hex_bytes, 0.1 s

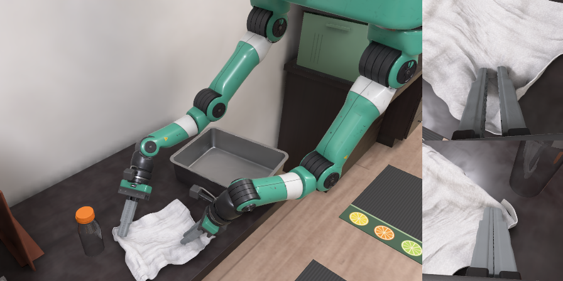R -239 769 679, -24 67 -71, -95 1 32, 0. L -63 769 658, -57 80 16, 27 0 96, 12. Base. Camera 1524, 0 56 83, 100 0 0

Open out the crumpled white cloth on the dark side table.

803816803800800800F04800800800800800800D8D800800800
